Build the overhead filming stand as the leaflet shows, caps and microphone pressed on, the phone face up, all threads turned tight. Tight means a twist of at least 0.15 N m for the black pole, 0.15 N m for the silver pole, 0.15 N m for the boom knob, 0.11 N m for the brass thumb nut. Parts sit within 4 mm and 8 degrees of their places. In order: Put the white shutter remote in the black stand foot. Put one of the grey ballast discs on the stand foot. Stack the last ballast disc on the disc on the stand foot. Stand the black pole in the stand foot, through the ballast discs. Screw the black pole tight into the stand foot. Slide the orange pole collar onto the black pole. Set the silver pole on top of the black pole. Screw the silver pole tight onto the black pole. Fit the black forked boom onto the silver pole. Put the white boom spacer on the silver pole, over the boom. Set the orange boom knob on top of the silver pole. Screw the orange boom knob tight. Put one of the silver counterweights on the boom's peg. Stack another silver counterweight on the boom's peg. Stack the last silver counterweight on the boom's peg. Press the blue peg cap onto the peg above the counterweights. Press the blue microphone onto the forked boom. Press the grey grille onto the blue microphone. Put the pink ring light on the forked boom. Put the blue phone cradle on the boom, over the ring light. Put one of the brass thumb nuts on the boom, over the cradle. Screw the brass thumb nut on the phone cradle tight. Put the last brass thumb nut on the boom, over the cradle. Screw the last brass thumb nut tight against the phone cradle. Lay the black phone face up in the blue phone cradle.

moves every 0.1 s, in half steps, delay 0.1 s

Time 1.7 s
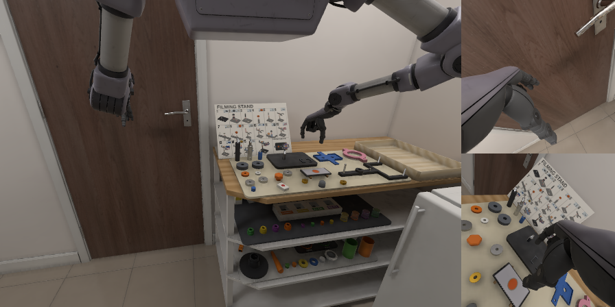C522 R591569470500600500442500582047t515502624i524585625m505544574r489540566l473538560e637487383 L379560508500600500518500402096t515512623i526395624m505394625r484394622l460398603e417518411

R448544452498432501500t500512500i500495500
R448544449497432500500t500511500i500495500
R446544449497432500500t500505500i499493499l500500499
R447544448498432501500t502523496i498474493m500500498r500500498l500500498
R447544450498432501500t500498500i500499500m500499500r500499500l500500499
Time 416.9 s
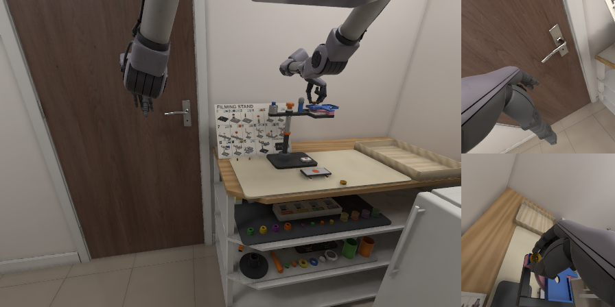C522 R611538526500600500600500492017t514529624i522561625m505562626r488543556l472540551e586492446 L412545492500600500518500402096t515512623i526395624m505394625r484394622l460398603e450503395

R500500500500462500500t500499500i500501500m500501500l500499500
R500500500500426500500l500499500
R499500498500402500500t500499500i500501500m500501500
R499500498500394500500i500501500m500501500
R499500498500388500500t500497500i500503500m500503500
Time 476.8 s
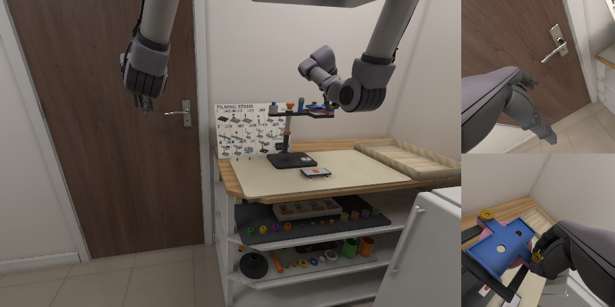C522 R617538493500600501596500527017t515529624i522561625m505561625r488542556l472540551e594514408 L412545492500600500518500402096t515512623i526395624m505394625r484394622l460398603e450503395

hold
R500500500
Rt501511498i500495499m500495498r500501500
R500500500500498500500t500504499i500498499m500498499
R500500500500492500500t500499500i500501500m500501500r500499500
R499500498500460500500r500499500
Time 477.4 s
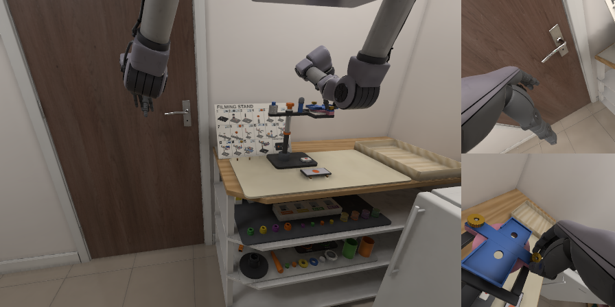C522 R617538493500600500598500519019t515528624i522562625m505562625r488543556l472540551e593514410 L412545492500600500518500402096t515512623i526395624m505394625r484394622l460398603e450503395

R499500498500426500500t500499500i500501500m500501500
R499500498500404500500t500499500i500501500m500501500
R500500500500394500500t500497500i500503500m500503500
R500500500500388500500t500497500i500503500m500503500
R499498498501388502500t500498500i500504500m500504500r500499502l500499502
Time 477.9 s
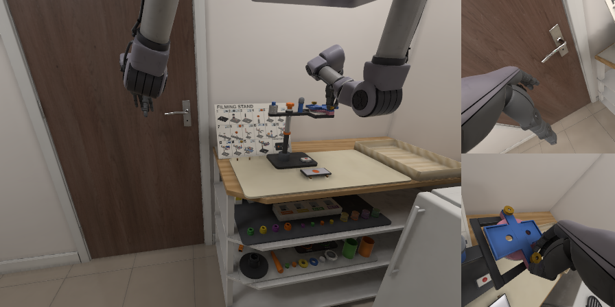C522 R617538493501600500566500575023t515526624i522564625m505564625r488542556l472540551e604516397 L412545492500600500518500402096t515512623i526395624m505394625r484394622l460398603e450503395

R497498500500388503500t500501500r500499505l500499504
R499500498500390503500t500501500r500499507l500499505
R499500498500388503500r500499506l500499505
R500498497500388503500r500499505l500499504
R502498499500390503500r500500503l500499503
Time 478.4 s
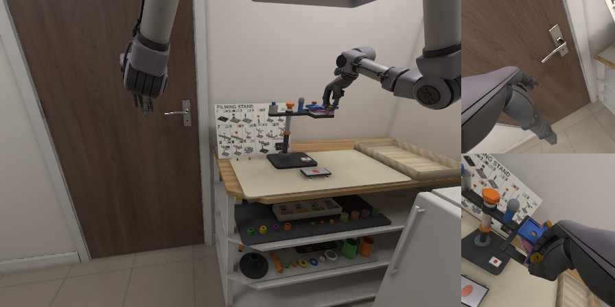C522 R616538492501600500470500596028t515525624i522568625m505568625r489540563l473538556e640505392 L412545492500600500518500402096t515512623i526395624m505394625r484394622l460398603e450503395

R503498500500388503500
R503498500498386501500
R502498499498390501500
R500498500497396503500
R500498500497408503500
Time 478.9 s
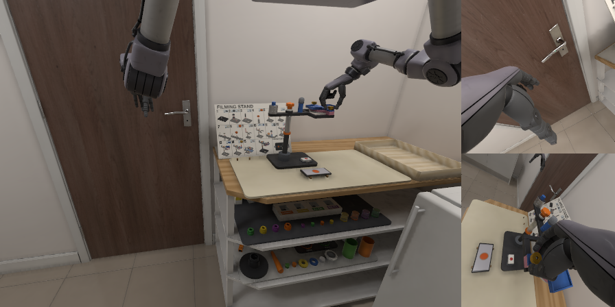C522 R617538492501600501401501517028t515525624i522568625m505568625r489540566l473537559e647496413 L412545492500600500518500402096t515512623i526395624m505394625r484394622l460398603e450503395

R500498500498440501500
R500498500497478500500
R502500499
hold
R500500500500500500500t500502500i500499500m500498500
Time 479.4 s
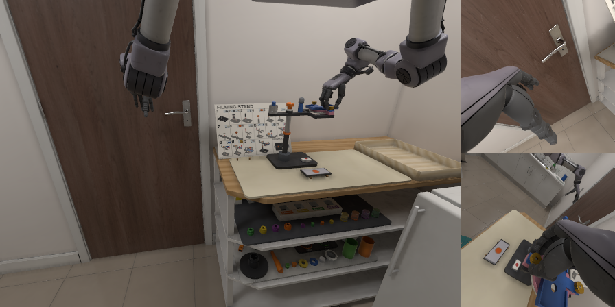C522 R617538492500600500402500482028t515525624i522568625m505568625r489540566l473537559e641496420 L412545492500600500518500402096t515512623i526395624m505394625r484394622l460398603e450503395

Rt500505500i500495500m500495500
Rm500495500
Rt500499500i500495500m500495500
Rt500499500i500495500m500495500
Ri500495500m500499500
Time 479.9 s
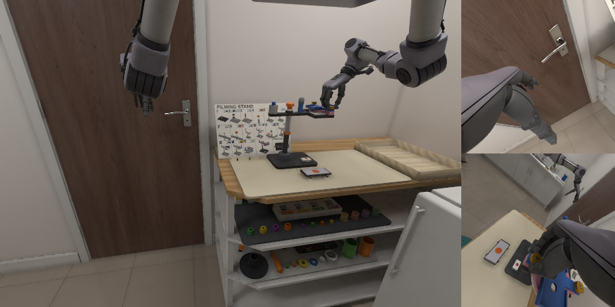C522 R617538492500600500402500482021t515526625i522562625m505562626r489540566l473537559e641496420 L412545492500600500518500402096t515512623i526395624m505394625r484394622l460398603e450503395

Rt500502500i500499500m500499500
Rt501508498i500498499m500497498
Rt501513497i500496498m500494497r500500497l500500498
Rt501511497
R500500500500506500500i500494499m500494498r500500497l500500497
R500500500500538500500t501510498r500500497
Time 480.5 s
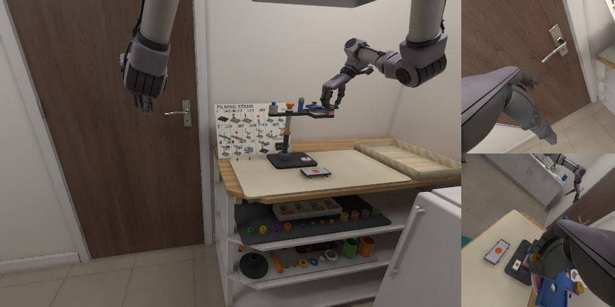C522 R617538492500600500401500483018t515528624i522561625m505561625r489540563l473537557e642496420 L412545492500600500518500402096t515512623i526395624m505394625r484394622l460398603e450503395

R500500500500576500500i500494498l500500498
R500502500500598500500t501512497m500494498r500500497l500500498
R500502500500608500500t501513496i499494497m500493497r500501497l500500498
R500500500500610500500t501514496i499493498m500492497l500501498
R500500500503614500500r500501497l500501498
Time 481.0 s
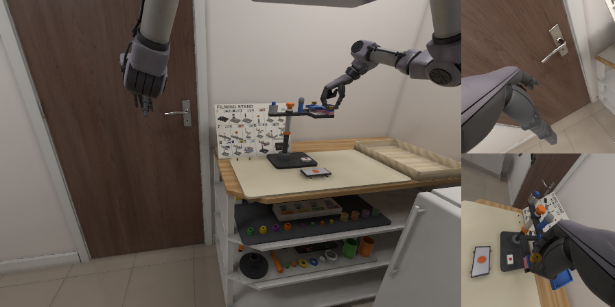C522 R616538492500600499422501562017t515529624i522561625m505561625r488541558l473538554e653495400 L412545492500600500518500402096t515512623i526395624m505394625r484394622l460398603e450503395

R498500501503614500500r500501498l500501498
R501500502503612500500
R501500502502612499500
R501500502500614497500t502513497r500501499l500501499
R501500502499614498500
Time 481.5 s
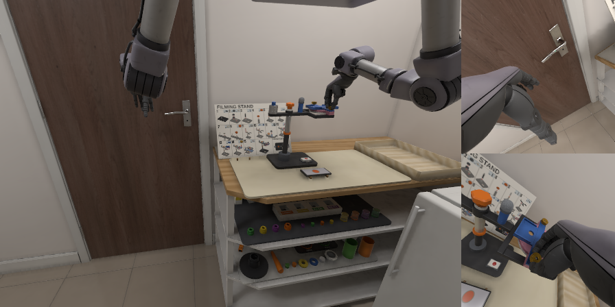C522 R616538493499600500502500600017t515529624i522561625m505561626r488542556l473539552e634509390 L412545492500600500518500402096t515512623i526395624m505394625r484394622l460398603e450503395

R503500500499612498500
R502500499499612498500
R502500499497610497500
R499500498497608497500
R499500498499592498500
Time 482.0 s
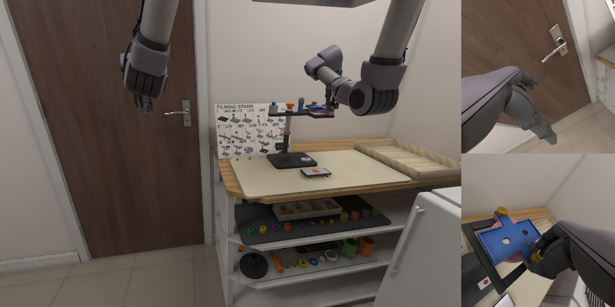C522 R617538493499600500586501551017t515528624i522561625m505561625r488543556l472539551e600516401 L412545492500600500518500402096t515512623i526395624m505394625r484394622l460398603e450503395

R499500498499556498500
R499500498499522498500
hold
hold
Rt501510497i500494498m500495498
R500500500500492500500t500504499i500498499m500498499
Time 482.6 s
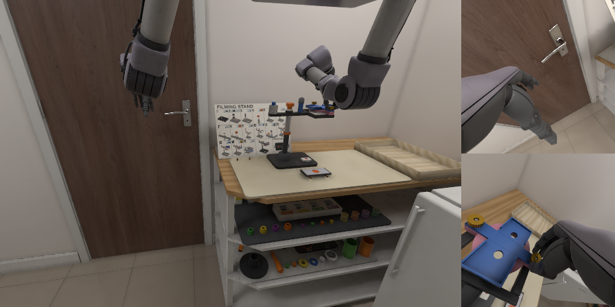C522 R617538493500600501598500518017t515529624i522561625m505561626r488543556l472539551e593514410 L412545492500600500518500402096t515512623i526395624m505394625r484394622l460398603e450503395

R500500500500460500500t500499500i500501500m500501500
R499502498500426500500
R499500498500402500500t500499500i500501500m500501500
R497500500500394500500t500499500i500501500m500501500
R498500501500388500500t500497500i500502500m500503500
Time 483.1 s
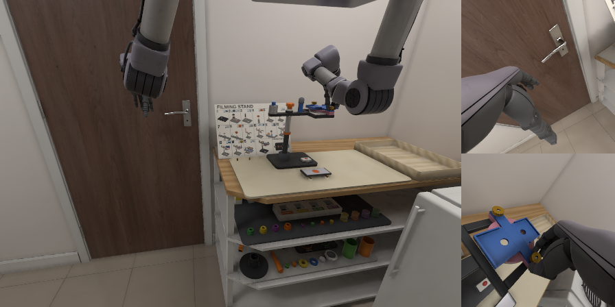C522 R617538493500600500574500567021t515527624i522564626m505563626r488543556l472539551e603516397 L412545492500600500518500402096t515512623i526395624m505394625r484394622l460398603e450503395

R499500498500386500500t500496500i501506500m500507500r500499503l500499502
R499498498501390502500t500497500i500505500m500506499r500499505l500499504
R499498498501388502500t499500500m500503500r500499505l500499505
R500498500500388503500t500502500r500499505l500499505
R502500499498390504500m500499500r500499505l500499504
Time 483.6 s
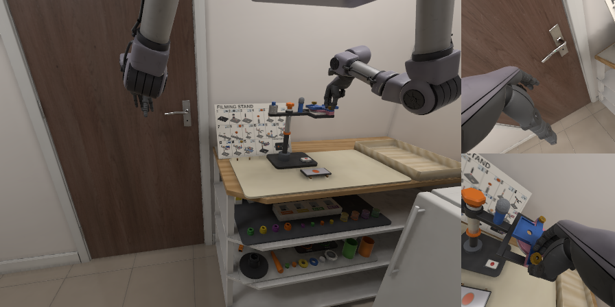C522 R616538492502600500490500600030t515524624i522569626m505569625r488542560l473538555e633509391 L412545492500600500518500402096t515512623i526395624m505394625r484394622l460398603e450503395

R502500499500388503500t500501500r500499504
R502498499500388503500r500499503l500500502
R502498499498390501500
R503498500498388501500
R503498500497394503500
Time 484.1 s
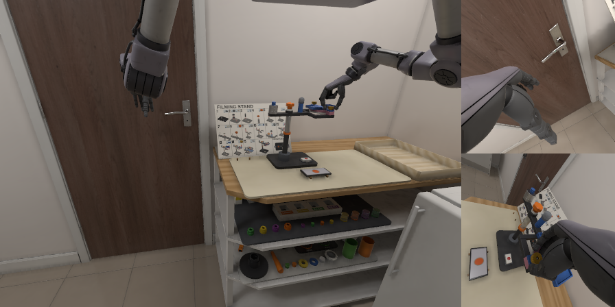C522 R616538492501600501410501545028t515525624i522569626m505568625r489540566l473538559e652495404 L412545492500600500518500402096t515512623i526395624m505394625r484394622l460398603e450503395

R500496500497408503500
R497496500498444501500
R500500500497478500500
hold
R500500500
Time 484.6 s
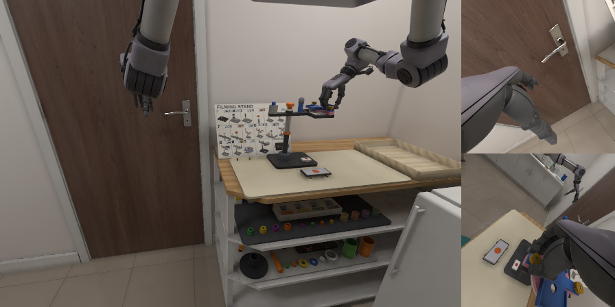C522 R617538492500600500402500481028t515525624i522569626m505568625r489540566l473538560e641497420 L412545492500600500518500402096t515512623i526395624m505394625r484394622l460398603e450503395

Rt500502500i500497500m500498500
Rt500505500i499494500m500495500
Rt500505500m500495500
Rt500501500i499494500m500495500
Ri499494500m500495500
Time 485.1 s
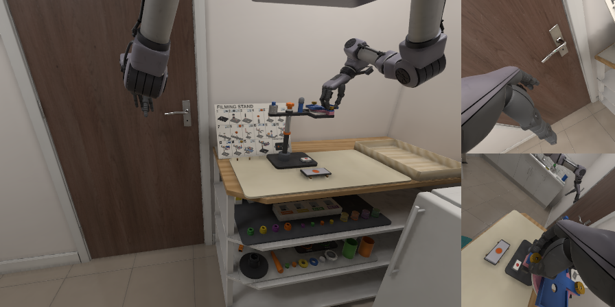C522 R617538492500600500402500481021t515527625i522563626m505564625r489540566l473538560e641497420 L412545492500600500518500402096t515512623i526395624m505394625r484394622l460398603e450503395

Ri499494500m500495500
Rt500505499i500498499m500499499
Rt501511497i500497498m500499498r500500499l500500499
Rt501515497i500496498m500497498r500500497l500500497
Rt501514497i500494498m500495498
R500500500500506500500r500500497
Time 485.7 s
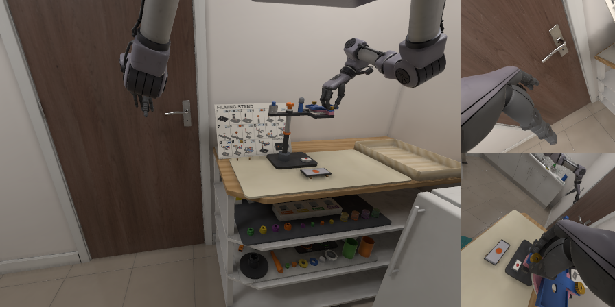C522 R617538492500600500402500481018t515528624i522561625m505562625r489540565l473538559e641497420 L412545492500600500518500402096t515512623i526395624m505394625r484394622l460398603e450503395

R498500501500540500500t501512497r500500497l500500498
R498500501502576499500l500500498
R498500501502598499500r500500497l500500498
R500500503501606502500r500501497l500500498
R501500502501612502500
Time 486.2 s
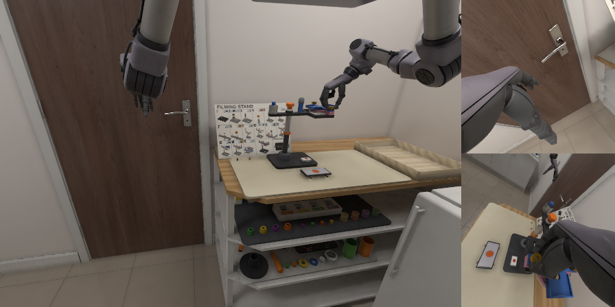C522 R616538492501600499407501537018t515529625i522561625m505562625r489540560l473538555e652495404 L412545492500600500518500402096t515512623i526395624m505394625r484394622l460398603e450503395

R500500503503610500500r500501498l500501498
R498500501503612500500
R501500502503610500500t501511497r500501498l500501498
R501500502500612500500
R501500502499614498500
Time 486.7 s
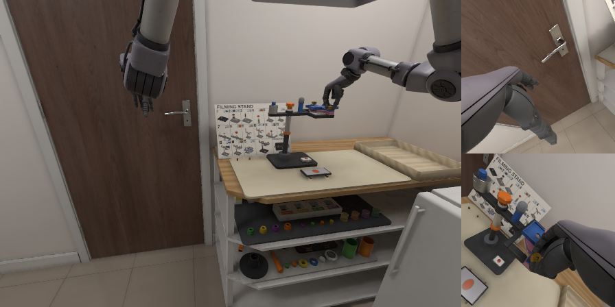C522 R616538492499600501482499598018t515529624i522561626m505563625r488542557l473539552e634509390 L412545492500600500518500402096t515512623i526395624m505394625r484394622l460398603e450503395

R503502500499612498500m500494497r500501499l500501499
R503502500499614498500
R503500500497610497500
R502500499497612497500
R502500499499604498500
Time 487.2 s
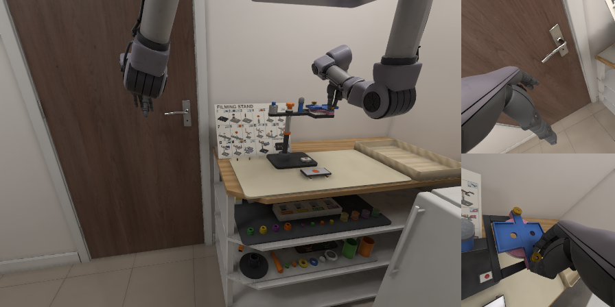C522 R616538493499600501568500573018t515529624i522562626m505562625r488543555l472540551e604516397 L412545492500600500518500402096t515512623i526395624m505394625r484394622l460398603e450503395

R502500499499592498500
R502500499499558498500
R502500499499522498500
hold
hold
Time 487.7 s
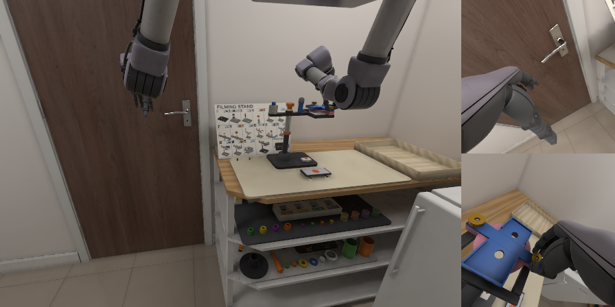C522 R617538493500600501598500518018t515529624i522561626m505563625r488543555l472540551e593514410 L412545492500600500518500402096t515512623i526395624m505394625r484394622l460398603e450503395

Rt500508498i500495499m500495499
R500500497498492501500t500503500i500498500m500498500
R500500497498460501500t500499500i500501500m500501500
R502500499500424500500
R499500498500400500500i500501499m500501499
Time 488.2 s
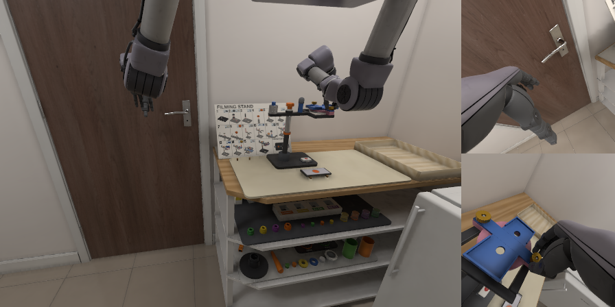C522 R617538493500600500590500544021t515527625i522563626m505563625r488543555l472540551e596515404 L412545492500600500518500402096t515512623i526395624m505394625r484394622l460398603e450503395

R498500501500392500500t500499500i500501500m500502500
R498498501500388500500t500497500i500503500m500504500
R499498498503384500500t500496500i500503500
R499498498501384502500i500503500
R499498498501386502500t500499500i500504500r500499503l500499503
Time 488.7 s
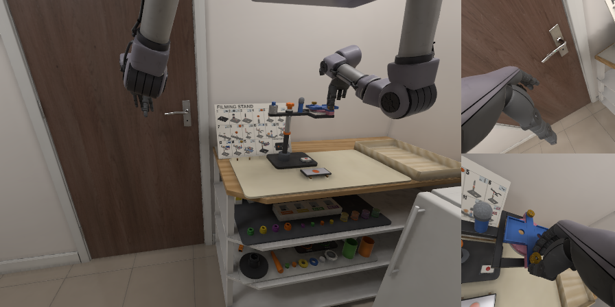C522 R617538493501600500523500597027t515524625i522566626m505567625r488543555l472540551e616515392 L412545492500600500518500402096t515512623i526395624m505394625r484394622l460398603e450503395

R497498500500386503500t500501500r500498504
R497498497500386503500r500498505l500499504
R497498497500384503500
R497498497501386504500
R499498498501384504500r500500502l500499501
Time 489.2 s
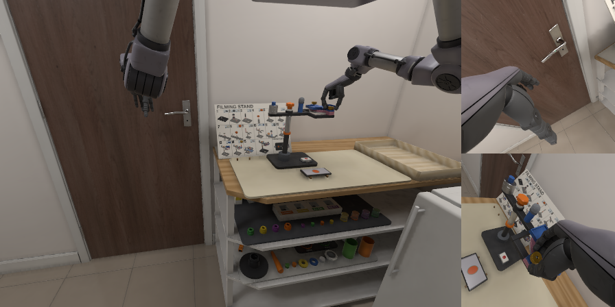C522 R617538492502600499429502571029t515525625i522569626m505567625r489541560l473539555e650498396 L412546492500600500518500402096t515512623i526395624m505394625r484394622l460398603e450503395

R500496500500386503500i500499500r500500502l500499502
R497496500500392503500m500501501r500500502
R497496500500404503500r500500502l500500502
R497496500500440503500m500501500r500499503l500500502
R497498500500476503500
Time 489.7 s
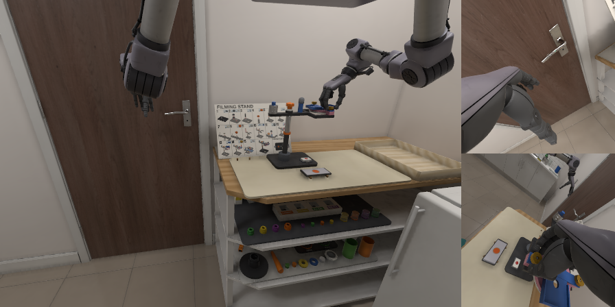C522 R617538492500600500401500484029t515525625i522569626m505568626r489540564l473538558e642496419 L412545492500600500518500402096t515512623i526395624m505394625r484394622l460398603e450503395

hold
Rr500500501l500500501
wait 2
Rt500505500i500495500m500497500
Rt500506500i499494500m500495500
Rt500506500i499494500
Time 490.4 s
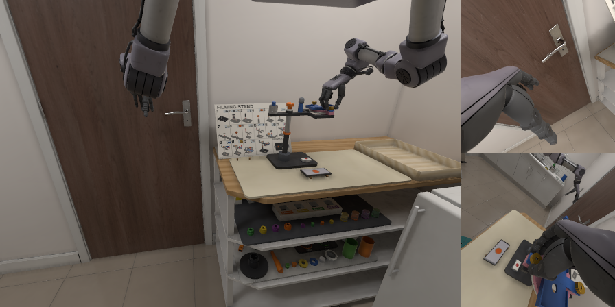C522 R616538492500600500402500482027t515525625i522568626m505568625r489540566l473538559e641497420 L412545492500600500518500402096t515512623i526395624m505394625r484394622l460398603e450503395

Rt500500499i499493499m500495500
Ri499493499m500495500
Ri500499499m500495500
Rt500503500i500499500m500500499
Rt500509499i500498499m500500499r500500499l500500499
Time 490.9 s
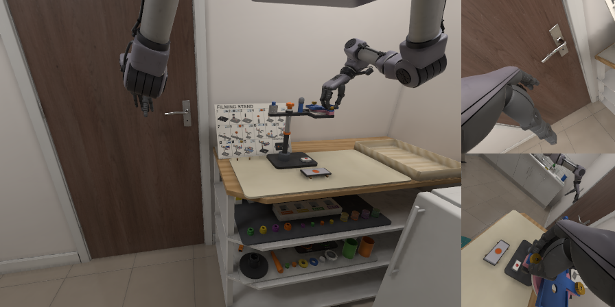C522 R616538492499600500402500482020t515526624i522561625m505561626r489540566l473538559e641497420 L412545492500600500518500402096t515512623i526395624m505394625r484394622l460398603e450503395

Rt501513497i500494498m500498498r500500497l500500497
Rt500510498
R500500503500520500500m500496499r500500497
R500500503500558500500r500500497l500500498
R501500502502590499500t501509498m500496499l500500498
